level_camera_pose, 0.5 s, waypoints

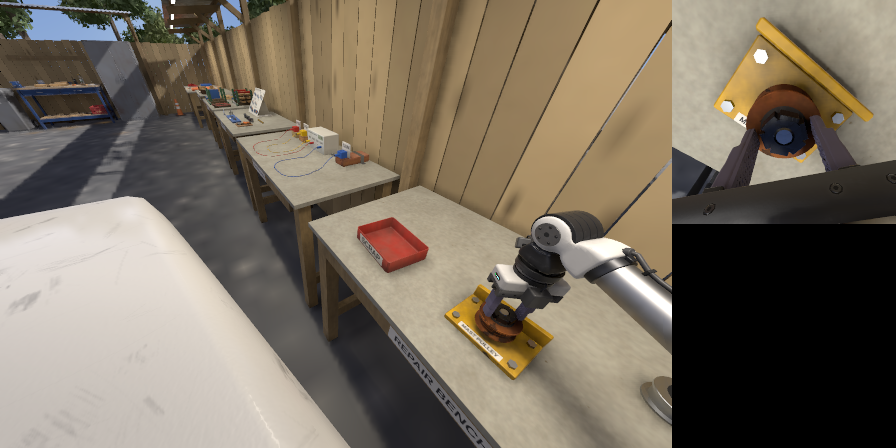R 373 449 287, 0 100 0, 99 0 -14, 56. Base. Camera 537, 0 59 81, 100 0 0
R593612322500600500599500486056 B500500500

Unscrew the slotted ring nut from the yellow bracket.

R593612322500600499541499409056
